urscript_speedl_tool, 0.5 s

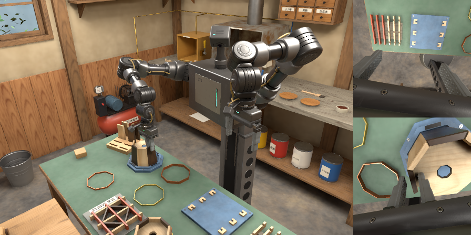R -163 797 1236, 5 100 -6, -66 8 75, 24. L 198 496 804, 0 100 0, -53 0 85, 110. Base. Camera 920, -2 45 89, 100 3 0

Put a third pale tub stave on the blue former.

speedl(in_tool([-0.003, 0.055, -0.072, -0.03, 0.00, 0.20]), a=5) # right
rq_move(200) # right
speedl(in_tool([0.000, 0.000, 0.000, 0.00, 0.00, 0.00]), a=5) # left
rq_move(0) # left
set_base([0.000, 0.000, 0.000])
